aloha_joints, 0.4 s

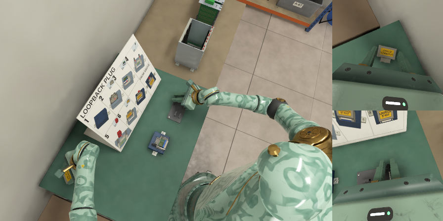R joints 37 35 -50 103 45 -61 -141, 552 -130 29, 62 36 -70, 50 -86 0, 15. L joints 67 50 -77 81 76 -111 -27, 534 456 40, 10 56 -82, 99 -15 2, 57. Torso joints 333. Base. Camera 251 279 1075, 24 -29 -93, -61 -79 9
[1.170, 0.865, -1.351, 1.418, 1.328, -1.933, -0.469, 0.52, 0.646, 0.618, -0.878, 1.792, 0.786, -1.060, -2.461, 0.14, 0.333, 0.000, 0.000, 0.000]

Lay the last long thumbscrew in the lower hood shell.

[1.170, 0.866, -1.351, 1.418, 1.328, -1.932, -0.470, 0.52, 0.650, 0.618, -0.878, 1.799, 0.790, -1.072, -2.454, 0.00, 0.333, 0.000, 0.000, 0.000]
